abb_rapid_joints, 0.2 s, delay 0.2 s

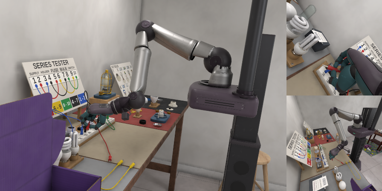R joints 5 74 39 113 11 -68 -56, 539 232 105, 49 -5 -87, 80 43 43, 1, tips 18 35 106, 19 57 108, 7 45 63, -10 43 56, -22 42 51. Torso joints 808. Base. Camera 14 1291 506, 26 -94 -21, -95 -29 9
MoveAbsJ [4.6,73.7,38.6,112.9,11.4,-68.3,-56.1], vmax, fine, tool0;
g_MoveTo 0.9;
Set_thumb [17.8,34.8,106.3];
Set_index [18.5,56.7,107.6];
Set_middle [6.6,44.9,62.9];
Set_ring [-10.4,43.1,55.8];
Set_little [-22.1,42.1,50.7];
Set_torso [808.4];
Set_base [0.0,0.0,0.0];

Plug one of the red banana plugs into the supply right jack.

MoveAbsJ [3.3,70.6,30.5,112.4,-1.6,-65.6,-62.0], vmax, fine, tool0;
g_MoveTo 0.0;
Set_thumb [18.1,40.9,103.7];
Set_index [19.5,51.0,104.2];
Set_middle [6.6,44.4,63.3];
Set_ring [-10.7,42.6,55.5];
Set_little [-21.5,41.8,50.9];
Set_base [0.0,0.2,0.0];
